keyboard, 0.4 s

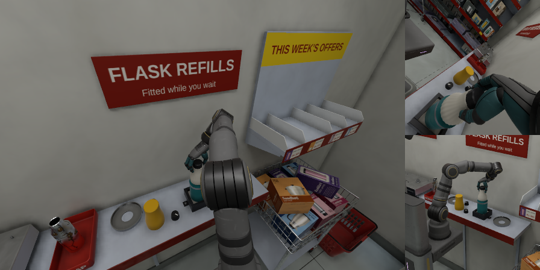R -18 451 459, 0 100 1, -92 1 -40, 35, tips 12 15 104, 18 63 105, 3 63 105. Base. Camera 653, 0 54 84, 100 0 0

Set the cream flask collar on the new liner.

> a1 f1 e46 x14
